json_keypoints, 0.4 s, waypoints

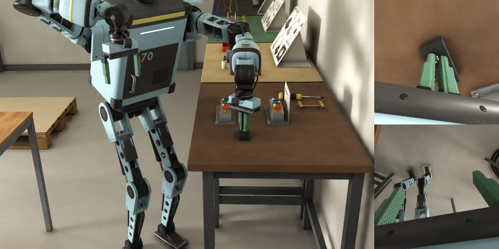R 380 -322 278, 0 0 -100, 0 -100 0, 110. L 604 45 45, 0 1 -100, -99 -15 0, 8. Base. Camera 1716 -1111 758, -72 57 -40, 63 77 -3
{"right": {"points": [380.3, -322.0, 398.2, 380.4, -257.0, 278.2, 380.4, -387.0, 278.1]}, "left": {"points": [604.3, 44.5, 164.9, 590.7, 43.4, 44.9, 617.9, 47.4, 44.9]}, "base": [0.0, 0.0, 0.000]}

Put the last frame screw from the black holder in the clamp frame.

{"left": {"points": [602.8, 44.8, 195.6, 592.9, 44.1, 75.6, 612.6, 47.3, 75.6]}, "base": [0.1, -0.2, 0.000]}
